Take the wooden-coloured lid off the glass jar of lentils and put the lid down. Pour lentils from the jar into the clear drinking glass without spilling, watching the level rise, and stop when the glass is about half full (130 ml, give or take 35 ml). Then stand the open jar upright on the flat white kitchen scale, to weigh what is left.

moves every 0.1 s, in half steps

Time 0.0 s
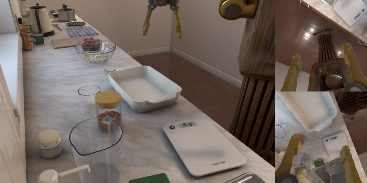C529 R520548428501600500594499466100e584458458 L616516379501600500406501534100e682460425

R503500503 L503500505
R498500501502496501500
R495502497506492502500
R487508488515482506500
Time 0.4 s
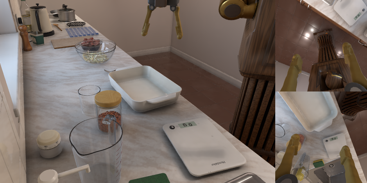C529 R519548428500600502595500469100e584459458 L616516379501600500406501534100e682460425

R477512477522470510500
R469520467532458512500
R461526461538448514500
R455530457543444517500
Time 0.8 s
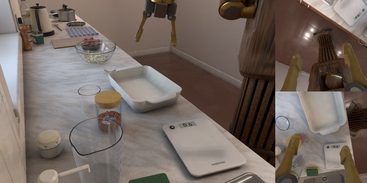C529 R513552421490597521599511497100e582465448 L616516379500600500406501534100e682460425

R454534455543442517500
R454538453543440517500
R454542453543440517500
R454548453544440520500
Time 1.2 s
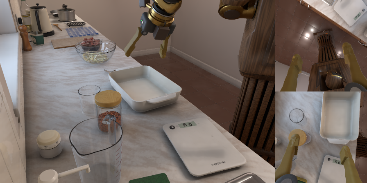C529 R504559412469587539592516536100e581478435 L616516379500600500406501534100e682460425

R454552453544440520500
R455558451545440518500
R453560451543440517500e488632435
R456560454541444517500
